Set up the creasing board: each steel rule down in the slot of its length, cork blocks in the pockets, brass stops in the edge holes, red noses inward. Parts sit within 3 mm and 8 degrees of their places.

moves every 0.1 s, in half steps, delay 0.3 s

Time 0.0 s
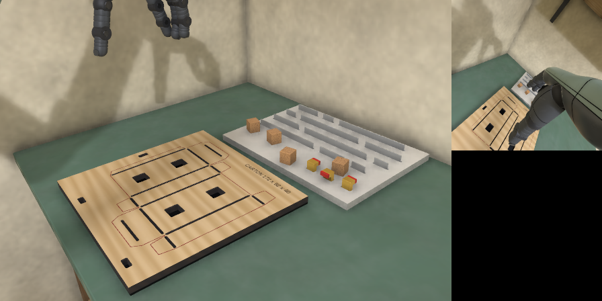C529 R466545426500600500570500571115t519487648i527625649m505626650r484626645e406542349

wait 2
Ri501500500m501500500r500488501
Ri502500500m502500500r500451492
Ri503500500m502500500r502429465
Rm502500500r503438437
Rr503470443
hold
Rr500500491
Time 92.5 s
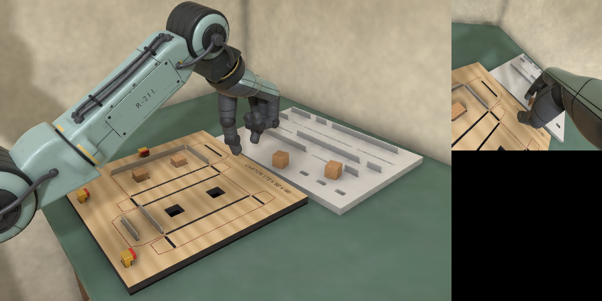C529 R512596427499600499566501575019t519530648i520583650m508552589r487548580e429571355

R517516504
R503508502501500498500
hold
hold
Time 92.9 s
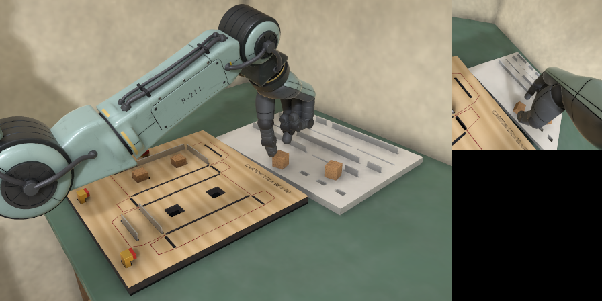C529 R526599428499600500562501579019t519530648i520583650m508552589r487548580e441565358

R500504500i500501500
R499518502500498500500t500503500i500497500
R497532501498494499500t500504500i500496500
R498524499
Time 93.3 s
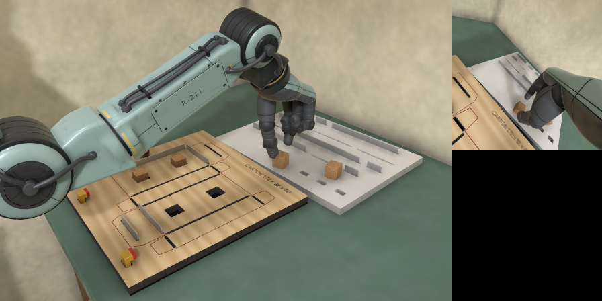C529 R526599429500600500562500579019t519530648i520583650m508552589r487548580e441565358

R500508500t500504500i500496500
Rt500503500i500496500
Rt500503500i500496500
Rt500503500i501495500
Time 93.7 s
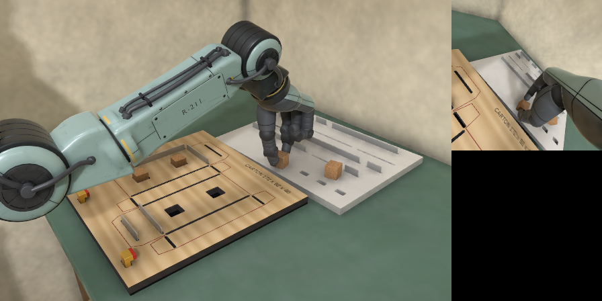C529 R526604429500600500559500580014t520533648i520580650m508552589r487548580e440565357

Rt499500500i500498500
Rt500502499i500497499r500500499
Rt501506498i501494498m500500496r500500497
Rt501507498r500500496
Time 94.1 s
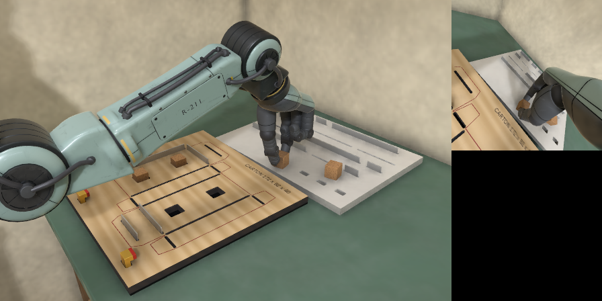C529 R526604429500600500560500580010t520536649i521576650m508552589r487548580e440565357

Rt501507499i501494499
R500496500t501508498i501493498m500500496r500500497
R500480500t501510498i501491498m500500496r500500497
R497462498i501490497r500500497
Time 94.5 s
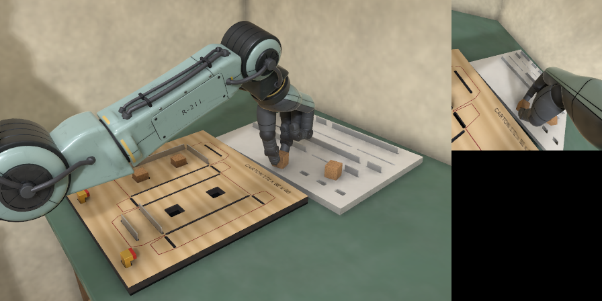C529 R526604429500600500560500580009t520536648i521575650m508553586r487549576e440565357

R480450487500506500500t501511497i501490497m500500496r500501497
R459450472499514502500r500501497
R435466456499520502500
R419486445500524500500m500500497r500501497
